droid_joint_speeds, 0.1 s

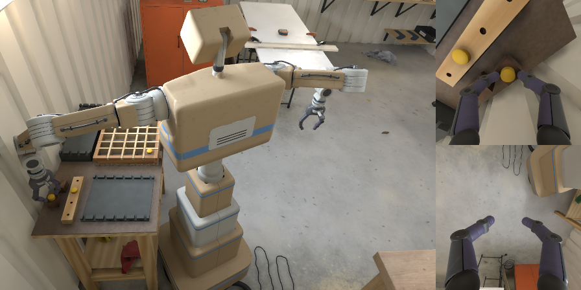R joints 73 145 -101 129 -65 -2 6, -31 -547 192, 0 0 -100, 41 91 0, 49, tips 0 -33 146, 0 33 147. L joints 73 84 -119 69 -44 14 17, 193 664 57, 0 0 -100, -44 90 -1, 32, tips 0 25 147, 0 -24 147. Torso joints 629. Base. Camera -762 484 1137, 60 -40 -69, -49 -87 8

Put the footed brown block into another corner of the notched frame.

[0.00, 0.00, 0.00, 0.00, 0.00, 0.00, 0.00, 0.61, 0.000, 0.000, 0.000, 0.000, 0.000, 0.000, -0.01, 0.00, -0.01, 0.00, 0.01, 0.00, 0.01, 0.75, 0.000, 0.000, 0.000, 0.000, 0.000, 0.000, 0.000, 0.000, 0.000, 0.00]
